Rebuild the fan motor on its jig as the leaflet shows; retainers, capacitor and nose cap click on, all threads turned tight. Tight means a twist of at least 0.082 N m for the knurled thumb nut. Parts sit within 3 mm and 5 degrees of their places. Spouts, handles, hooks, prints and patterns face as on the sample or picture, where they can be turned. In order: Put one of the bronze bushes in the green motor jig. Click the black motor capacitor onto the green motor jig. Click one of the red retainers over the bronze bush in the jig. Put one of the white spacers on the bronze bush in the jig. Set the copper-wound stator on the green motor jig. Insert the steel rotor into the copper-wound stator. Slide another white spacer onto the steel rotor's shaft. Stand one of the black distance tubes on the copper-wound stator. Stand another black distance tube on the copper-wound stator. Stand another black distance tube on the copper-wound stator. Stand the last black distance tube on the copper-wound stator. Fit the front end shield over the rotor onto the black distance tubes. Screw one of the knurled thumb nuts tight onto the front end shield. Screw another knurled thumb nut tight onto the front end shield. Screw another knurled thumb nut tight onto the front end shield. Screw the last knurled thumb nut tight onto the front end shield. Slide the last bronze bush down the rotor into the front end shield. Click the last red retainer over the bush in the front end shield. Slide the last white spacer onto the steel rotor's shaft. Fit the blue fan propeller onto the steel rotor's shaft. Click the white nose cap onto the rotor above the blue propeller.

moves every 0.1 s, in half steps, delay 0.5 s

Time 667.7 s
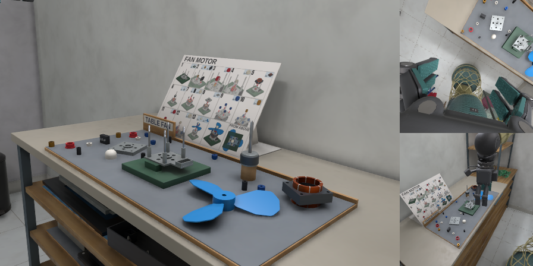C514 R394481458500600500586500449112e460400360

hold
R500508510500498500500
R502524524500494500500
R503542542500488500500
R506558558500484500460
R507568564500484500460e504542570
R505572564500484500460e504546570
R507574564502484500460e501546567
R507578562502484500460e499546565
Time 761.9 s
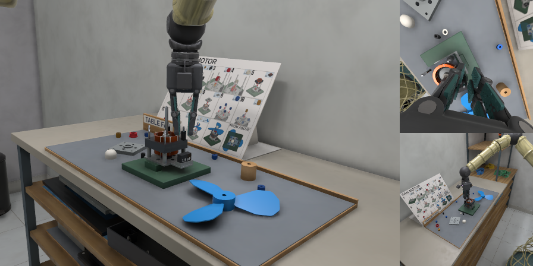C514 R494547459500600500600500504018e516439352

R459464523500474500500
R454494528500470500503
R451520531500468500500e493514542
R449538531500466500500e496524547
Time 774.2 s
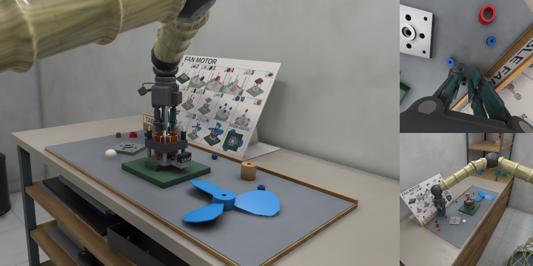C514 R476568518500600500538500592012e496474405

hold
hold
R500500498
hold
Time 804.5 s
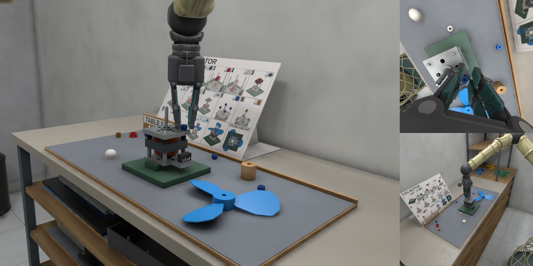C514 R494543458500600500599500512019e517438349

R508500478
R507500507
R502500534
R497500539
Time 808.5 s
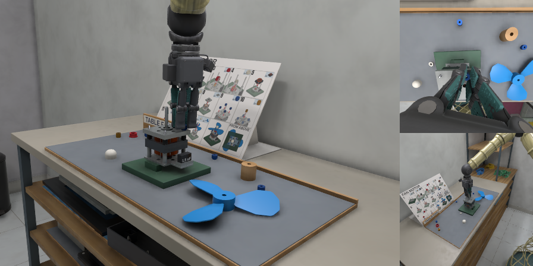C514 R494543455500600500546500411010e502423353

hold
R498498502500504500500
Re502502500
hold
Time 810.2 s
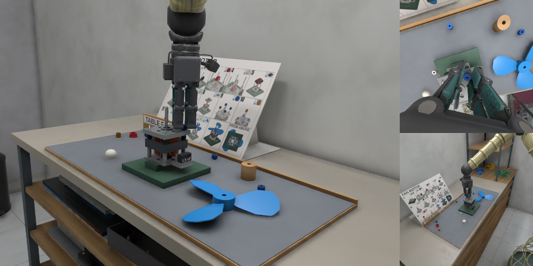C514 R494543456500600499522499403018e497420355

R586496448500436500500e573546427
R592502445500432500504e570550425
R590514448500432498500e565554430
R590524448498432498500e558558437
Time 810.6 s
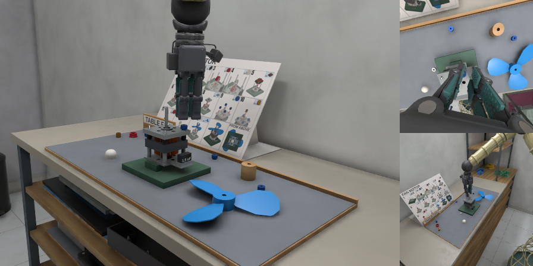C514 R497537454500600500531500405018e498419350

R585540453498438498500e552560448
R576558458500444500500
R557576468500456500500
R539584477500470498500e530548495
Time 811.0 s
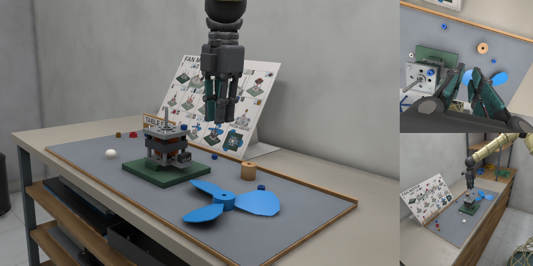C514 R516537443500600500572500431022e513428335

R520572488500484498500e519534505
R505554495500494498500e512522510
R500528500
R498508500
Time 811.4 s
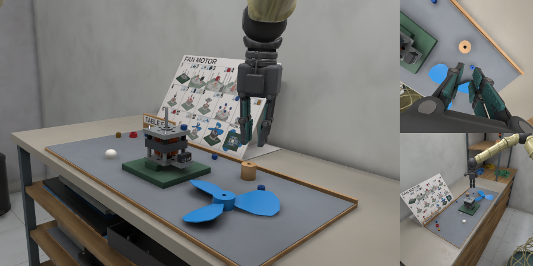C514 R534547433499600500595501469022e526441323

R498498500500500500500
hold
hold
hold
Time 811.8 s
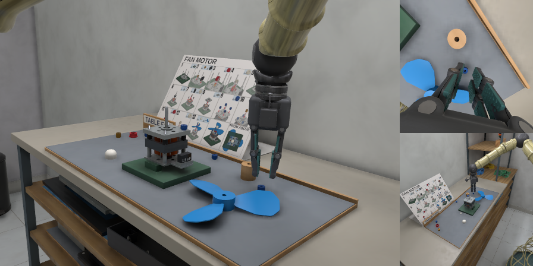C514 R538561431500600499598500479022e530450323

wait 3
R496512501
R492524501
R494532501
R498530500
R500520500
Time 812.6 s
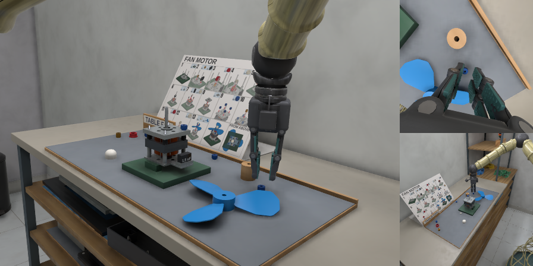C514 R538562431500600500598500479022e531450323

R500508500
R498502500
hold
R498500500500500500486
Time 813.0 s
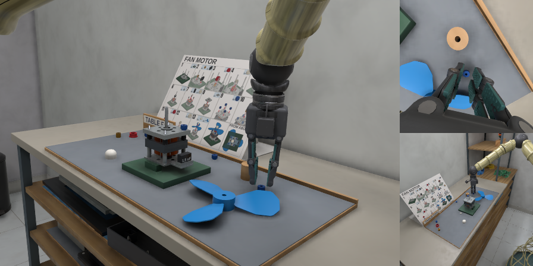C514 R537566431500600499598500479022e531451325

hold
hold
hold
hold
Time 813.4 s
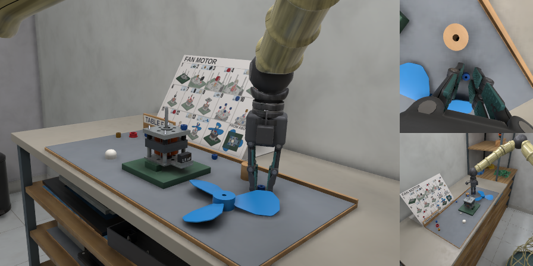C514 R537569431500600500598500479022e531452326

hold
R492484501500498500500
R481468507e495490495
R460448515500498500500e487478498
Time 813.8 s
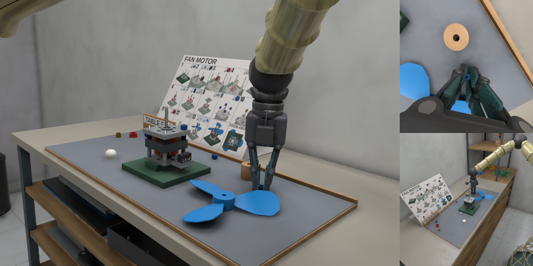C514 R537569431500600500598500479010e531452326

R443436522500496500500e481466505
R431426526500494500500e475458510
R430424528500494500500e472458513
R428424527500494500500e472460515
R424424529500494500500e470460515
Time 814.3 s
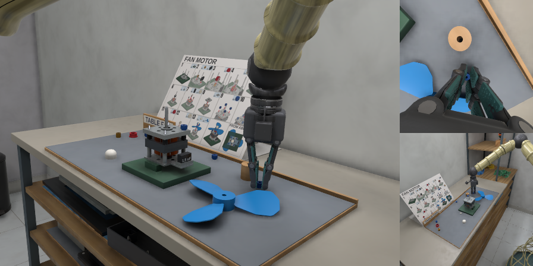C514 R536566432500600500598500480010e531451326

R424428529500494500500e469462520
R422430530500494500500e467462522
R420434530498494502500e466462526
R418438530498494502500e466466528
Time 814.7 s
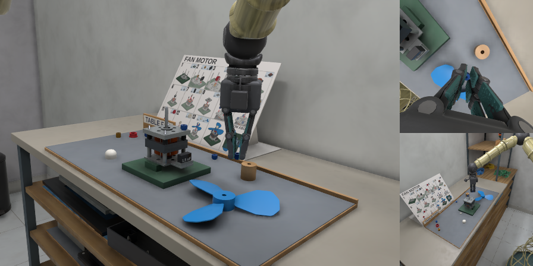C514 R522551437500600500599500484010e526442327

R413446535500494500500e465468534
R411458536500492500500
R416482533500494502500
R426508529500494502500
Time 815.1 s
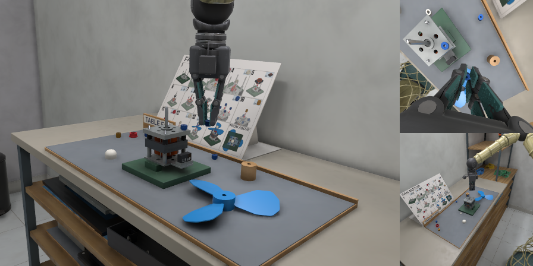C514 R506535443501600500599499488010e518433331

R445538522e487504543
R464560514500498500500e499516539
R483564507
R492554503
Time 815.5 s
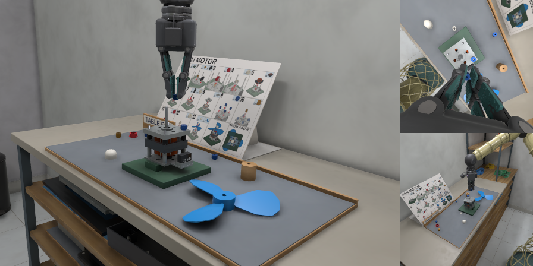C514 R487523450501600499600499493010e510426339

R496530501
hold
hold
hold
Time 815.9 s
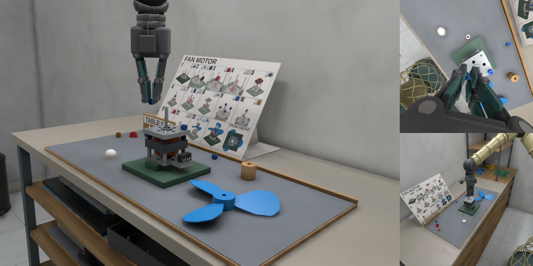C514 R474530455501600499600499496010e506426349

R500500500
hold
hold
hold
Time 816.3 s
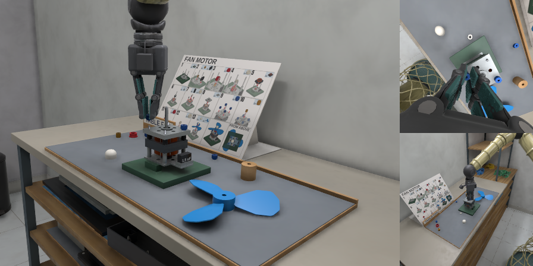C514 R473538455500600499600500496010e506427352

R500506500500498500500
R500512498
R500516498
R500514500
R498514500
R498514500
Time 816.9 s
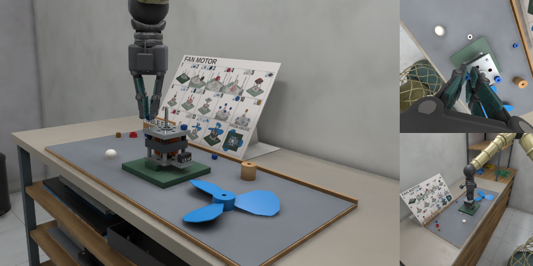C514 R473538455500600499600500496010e506427352

R500510500
hold
hold
R500504500500500500508
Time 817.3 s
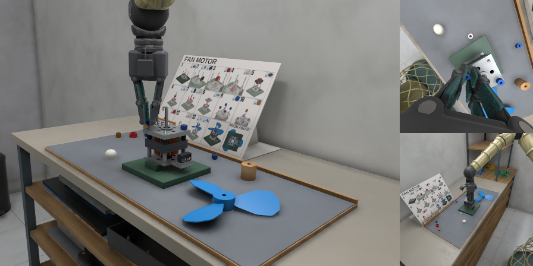C514 R474541455500600499600500497010e507428353

hold
hold
hold
R500498502
R505500505e508508501
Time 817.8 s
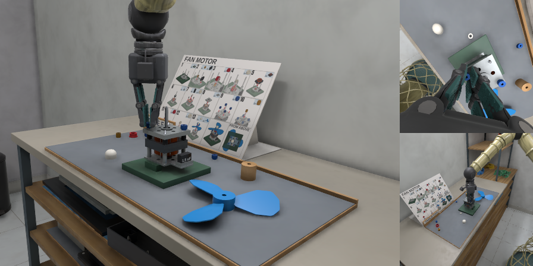C514 R473542455500600500600500497010e507428354

R505502517
R504502536
R501502538
R494500521
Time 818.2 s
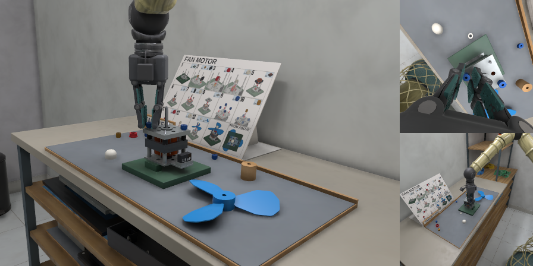C514 R474543455500600499600500497018e507429354

R489500494
R490498467
R498498464
R504498479
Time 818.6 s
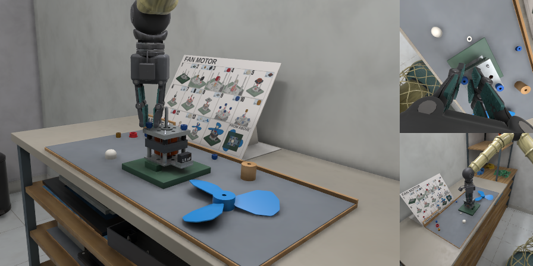C514 R474543459500600499600500497018e507430357

R509500507e510510498
R508500533
R500500536
R492500522
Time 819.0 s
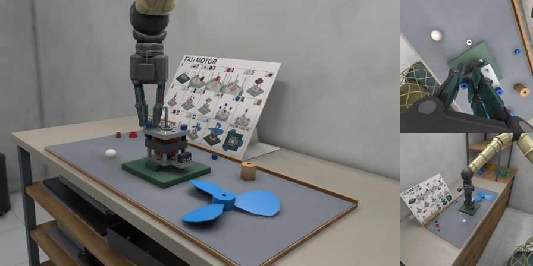C514 R473543459501600500600499497019e506429357

R489500494
R492500467
R497500462
R504498477
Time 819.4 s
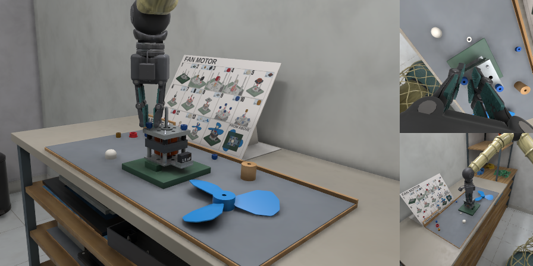C514 R474543459500600500600500497018e507431357

R509498507
R508500533e502516522
R500500536e499514527
R494500521
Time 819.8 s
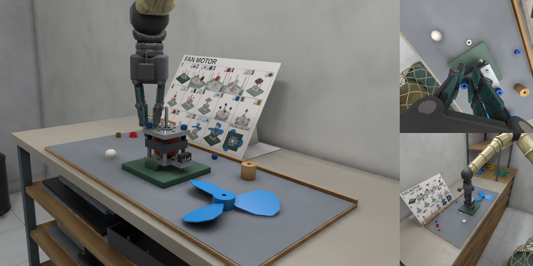C514 R473543459501600500600499497019e506430357

R489500494
R490500467
R497500462
R504498479
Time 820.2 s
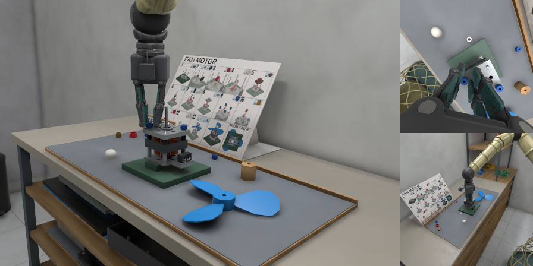C514 R474543459500600500600500497018e507430357

R509498507
R508500533
R500500536
R494500521e497508517
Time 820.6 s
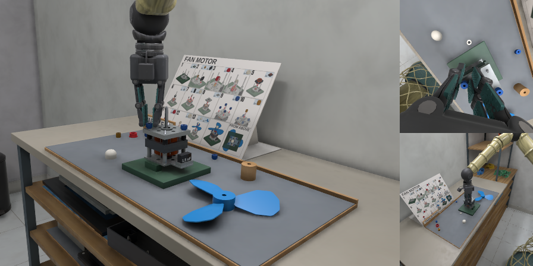C514 R473543457501600500600499497018e506429355

R489500494
R492500467
R497500462
R504498479
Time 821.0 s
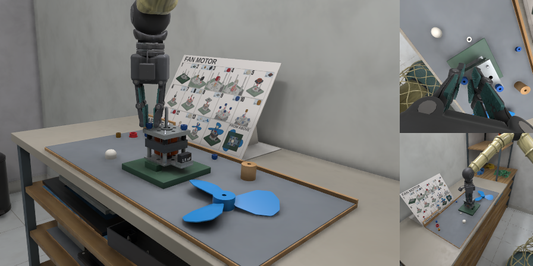C514 R474543459500600500600500497018e506430357

R509500507
R508500533
R500500536
R494500521
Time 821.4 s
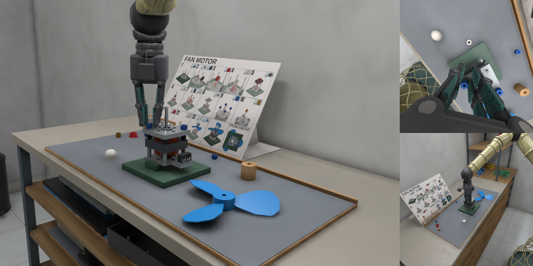C514 R473543459500600500600499497018e506430357

R491500493
R492498467e510496476
R498498464e515498469
R504498479e511500480
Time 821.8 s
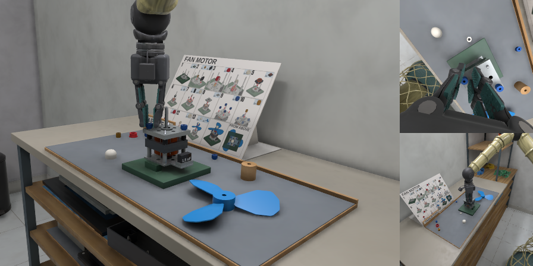C514 R474543459500600500600500497019e506430357

R507500507e504504501
R508500533
R500502536
R494500521
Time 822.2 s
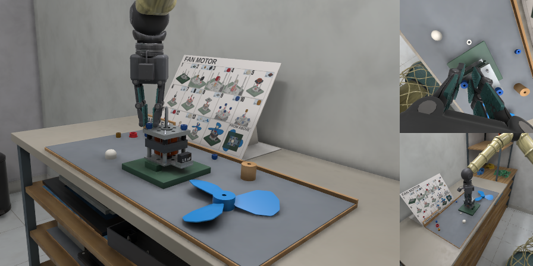C514 R473543459501600499600499497018e506430357

R489500494
R492498467
R497498462
R504498479
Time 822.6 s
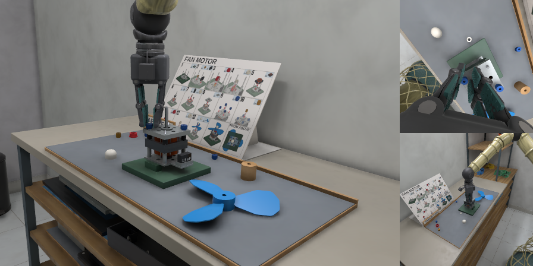C514 R474543459500600500600500497018e507431357

R509500507
R508502533
R500500536e497514527
R494500523e499508516
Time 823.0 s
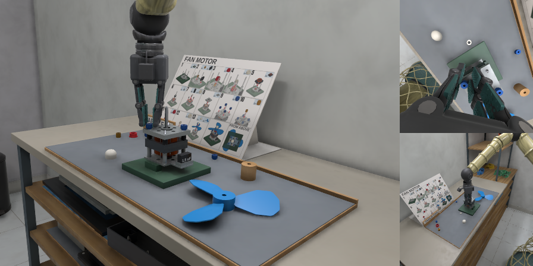C514 R473543459501600500600499497019e506430357

R489500494
R490498467
R497500462
R506500477
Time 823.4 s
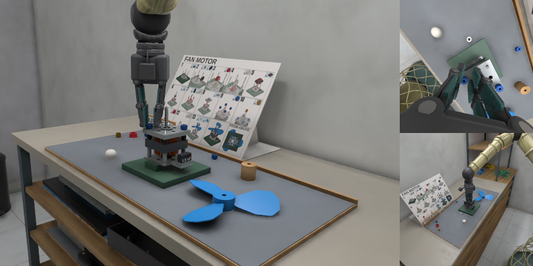C514 R474543459500600499600500497018e506430357

R509500507
R506500533
R501500538
R494500523
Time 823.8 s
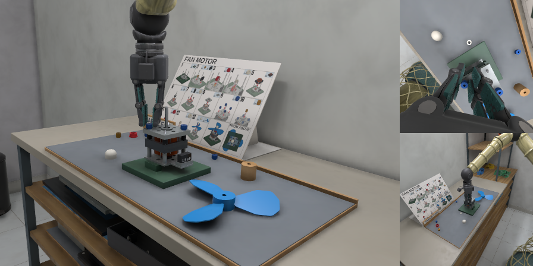C514 R473543459501600500600499497018e506430357

R489498494e501500496
R492498467
R497500458
R499498472
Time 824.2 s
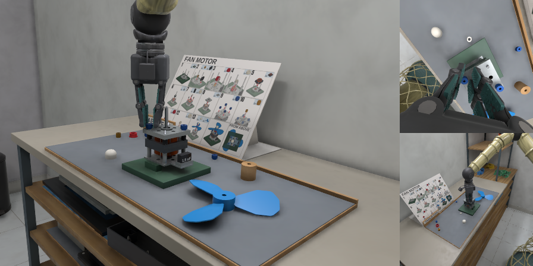C514 R474543459500600499600500497018e506430357

R502500487
hold
hold
hold
